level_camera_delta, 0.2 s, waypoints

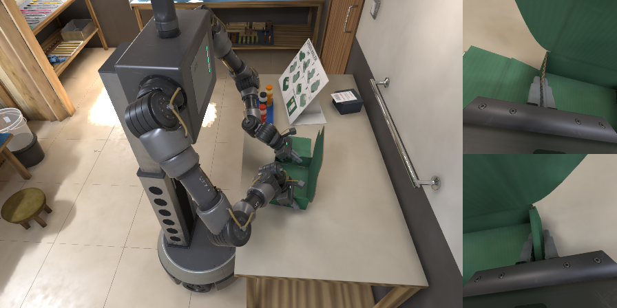R 215 1016 648, 52 85 -11, -19 -1 -98, 16. L 257 994 866, 73 67 -15, -21 0 -98, 2. Base. Camera 1821, -3 74 68, 100 5 0

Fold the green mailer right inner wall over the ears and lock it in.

R499506497500500499492 L496511501501499502498 B500500500
